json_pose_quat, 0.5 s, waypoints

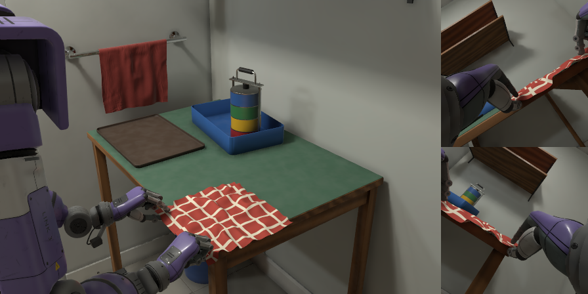R 396 -96 789, 81 14 -57, 56 10 82, 4, tips 15 31 124, 16 57 126, 6 43 75, -10 40 66. L 391 112 788, 81 -15 -57, -56 10 -82, 4, tips 15 -31 124, 16 -57 126, 6 -43 74, -10 -40 66. Base. Camera -24 -825 1461, 49 76 -43, 83 -55 -2
{"right": {"position": [0.396, -0.096, 0.789], "rotation": [0.297, 0.571, 0.678, 0.355], "gripper": 0.004, "thumb": [0.015, 0.031, 0.124], "index": [0.016, 0.057, 0.126], "middle": [0.006, 0.043, 0.075], "ring": [-0.010, 0.040, 0.066]}, "left": {"position": [0.391, 0.112, 0.788], "rotation": [0.297, -0.569, 0.679, -0.356], "gripper": 0.004, "thumb": [0.015, -0.031, 0.124], "index": [0.016, -0.057, 0.126], "middle": [0.006, -0.043, 0.074], "ring": [-0.010, -0.040, 0.066]}, "base": [0.000, 0.000, 0.000]}

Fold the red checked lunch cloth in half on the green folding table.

{"right": {"position": [0.392, -0.097, 0.785], "gripper": 0.001, "thumb": [0.015, 0.038, 0.124], "index": [0.017, 0.049, 0.125], "middle": [0.007, 0.043, 0.074]}, "left": {"position": [0.386, 0.113, 0.784], "gripper": 0.000, "thumb": [0.015, -0.040, 0.124], "index": [0.017, -0.048, 0.125]}}
